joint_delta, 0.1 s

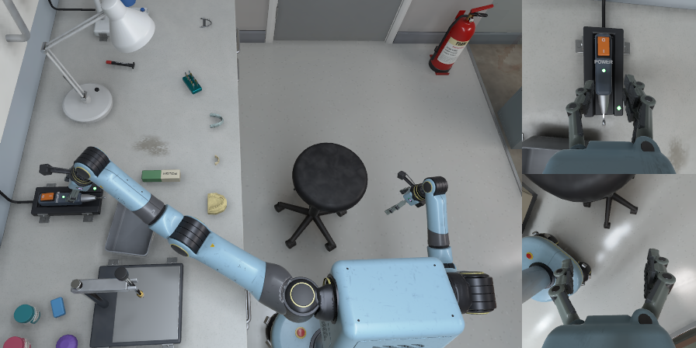R joints 28 15 104 33 -110 151, 511 -251 607, 12 28 -95, 66 -74 -14, 104. L joints 99 59 35 -9 -94 -151, 425 889 982, 9 52 -85, 100 -3 8, 48. Torso joints 209. Camera -135 426 2143, 46 -8 -89, -5 -100 6

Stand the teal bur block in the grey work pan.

R501499499500500500500 L540459490463509478500
